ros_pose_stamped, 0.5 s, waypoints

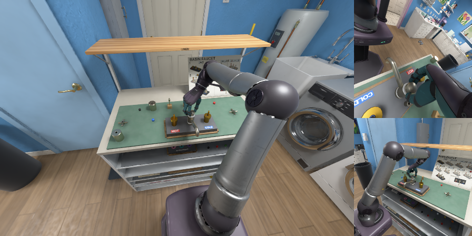R 487 -2 132, 0 0 -100, -50 87 0, 29, tips 15 24 125, 24 67 125, 6 69 125, -10 40 66, -22 39 60. Base. Head -7 46. Camera 22 142 580, 69 -9 -72, -13 -99 0
pose: {position: {x: 0.4872, y: -0.0024, z: 0.1318}, orientation: {x: 0.258, y: -0.966, z: 0.001, w: 0.000}}
gripper: {position: 0.0290}
thumb: {thumb_x: 0.0152, thumb_y: 0.0242, thumb_z: 0.1248}
index: {index_x: 0.0237, index_y: 0.0673, index_z: 0.1255}
middle: {middle_x: 0.0064, middle_y: 0.0691, middle_z: 0.1252}
ring: {ring_x: -0.0099, ring_y: 0.0401, ring_z: 0.0657}
little: {little_x: -0.0215, little_y: 0.0394, little_z: 0.0596}
base: {forward: 0.0000, left: 0.0000, turn_left: 0.000}
head: {pan: -0.130, tilt: 0.800}

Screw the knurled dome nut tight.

pose: {position: {x: 0.4863, y: -0.0014, z: 0.1311}, orientation: {x: 0.000, y: -1.000, z: -0.001, w: 0.001}}
gripper: {position: 0.0106}
thumb: {thumb_x: 0.0180, thumb_y: 0.0568, thumb_z: 0.1129}
index: {index_x: 0.0215, index_y: 0.0516, index_z: 0.1203}
middle: {middle_x: 0.0056, middle_y: 0.0539, middle_z: 0.1194}
ring: {ring_x: -0.0099, ring_y: 0.0401, ring_z: 0.0632}
little: {little_x: -0.0210, little_y: 0.0394, little_z: 0.0571}
base: {forward: 0.0001, left: -0.0001, turn_left: 0.000}
